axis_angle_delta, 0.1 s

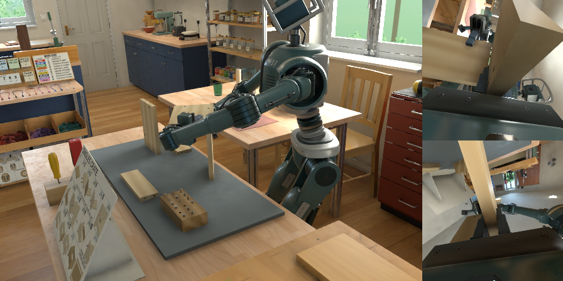R 376 25 188, -1 100 -2, -100 -1 0, 18. L 408 139 268, -43 -90 0, 0 0 100, 18. Base. Camera 320 1534 737, 3 -93 -37, -100 -1 -5

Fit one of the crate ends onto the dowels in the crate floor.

right position: 0.0 0.0 0.0; rotation: -0.46 -0.68 -0.58 0.4; gripper: 0.0
left position: 0.1 -0.2 -0.2; rotation: 0.63 -0.50 0.59 1.2; gripper: 0.0
base: 0.0 0.0 0.0
